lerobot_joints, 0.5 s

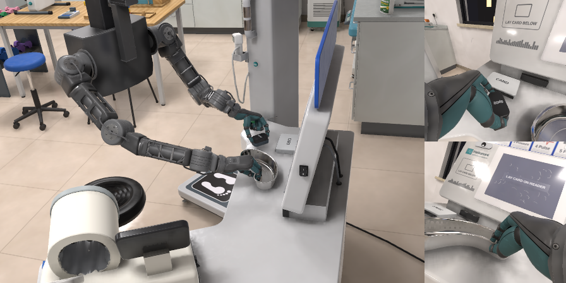R joints 50 4 -35 41 87 -31 -49, 755 2 38, 26 51 -82, 72 46 51, 0, tips 16 40 124, 22 54 125, 4 52 124, -12 51 122. L joints 18 18 -28 104 -18 -85 107, 612 213 53, 55 -21 -81, -37 -93 -1, 40, tips 15 -8 124, 14 -83 125, 6 -44 64, -10 -42 57. Torso joints 264. Base. Camera 1693 -1132 1039, -62 61 -50, 74 67 -9
{"right_j1.pos": 50.1, "right_j2.pos": 4.3, "right_j3.pos": -35.3, "right_j4.pos": 41.2, "right_j5.pos": 87.2, "right_j6.pos": -31.2, "right_j7.pos": -49.2, "right_grip.pos": 0, "right_thumb_x.pos": 16.0, "right_thumb_y.pos": 39.5, "right_thumb_z.pos": 124.0, "right_index_x.pos": 21.8, "right_index_y.pos": 54.4, "right_index_z.pos": 125.1, "right_middle_x.pos": 4.2, "right_middle_y.pos": 51.7, "right_middle_z.pos": 124.3, "right_ring_x.pos": -12.1, "right_ring_y.pos": 51.1, "right_ring_z.pos": 121.9, "left_j1.pos": 18.5, "left_j2.pos": 17.9, "left_j3.pos": -28.0, "left_j4.pos": 104.3, "left_j5.pos": -18.1, "left_j6.pos": -85.0, "left_j7.pos": 107.2, "left_grip.pos": 42, "left_thumb_x.pos": 15.1, "left_thumb_y.pos": -8.0, "left_thumb_z.pos": 124.5, "left_index_x.pos": 13.7, "left_index_y.pos": -82.7, "left_index_z.pos": 125.2, "left_middle_x.pos": 6.3, "left_middle_y.pos": -43.8, "left_middle_z.pos": 64.0, "left_ring_x.pos": -10.3, "left_ring_y.pos": -42.3, "left_ring_z.pos": 56.7, "t1.pos": 263.7, "forward.pos": 0.0, "left.pos": 0.0, "turn_left.pos": 0.0}

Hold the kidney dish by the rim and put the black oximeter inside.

{"right_j1.pos": 50.2, "right_j2.pos": 4.3, "right_j3.pos": -35.2, "right_j4.pos": 41.2, "right_j5.pos": 87.2, "right_j6.pos": -31.3, "right_j7.pos": -49.2, "right_grip.pos": 0, "right_thumb_x.pos": 18.3, "right_thumb_y.pos": 63.3, "right_thumb_z.pos": 113.4, "right_index_x.pos": 20.2, "right_index_y.pos": 40.8, "right_index_z.pos": 119.0, "right_middle_x.pos": 4.4, "right_middle_y.pos": 47.2, "right_middle_z.pos": 121.6, "right_ring_x.pos": -11.8, "right_ring_y.pos": 46.6, "right_ring_z.pos": 119.9, "left_j1.pos": 34.6, "left_j2.pos": 15.0, "left_j3.pos": -30.7, "left_j4.pos": 93.4, "left_j5.pos": -7.5, "left_j6.pos": -89.4, "left_j7.pos": 86.5, "left_grip.pos": 26, "left_thumb_x.pos": 16.2, "left_thumb_y.pos": -35.1, "left_thumb_z.pos": 120.6, "left_index_x.pos": 17.1, "left_index_y.pos": -56.3, "left_index_z.pos": 120.5, "left_middle_x.pos": 6.3, "left_middle_y.pos": -44.8, "left_middle_z.pos": 63.2, "left_ring_x.pos": -10.3, "left_ring_y.pos": -43.2, "left_ring_z.pos": 55.8, "t1.pos": 263.6, "forward.pos": 0.1, "left.pos": 0.0, "turn_left.pos": 0.0}
